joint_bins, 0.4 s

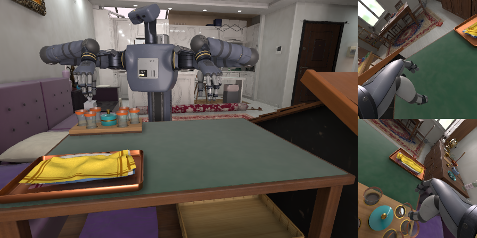R joints 94 50 -85 126 63 -76 63, 490 -123 178, 3 1 -100, 96 28 4, 59, tips 15 10 124, 24 84 126, 6 84 125, -10 41 66, -21 39 59. L joints 95 76 -84 127 61 -91 79, 474 352 179, 0 0 -100, -86 -50 0, 78, tips 15 0 124, 24 -93 126, 6 -94 125, -10 -40 66, -22 -39 59. Torso joints 575. Base. Camera 1235 387 286, -95 -17 -26, -18 98 0

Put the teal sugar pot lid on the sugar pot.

136 131 129 97 143 142 94 215 128 121 128 128 135 127 128 134 128 128 128 128 128 128 128 131 127 131 127 132 125 125 242 128 132 128 128 124 128 128 123 128 128 128 128 128 128 128 127 128 128 128
